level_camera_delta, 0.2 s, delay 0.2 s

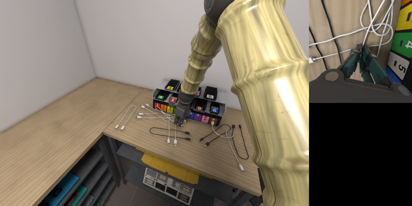R 156 628 607, -8 100 5, 61 1 79, 7. Base. Head 1 38. Camera 648, 0 61 79, 100 0 0

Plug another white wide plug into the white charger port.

R513476491518490486493 B500500500
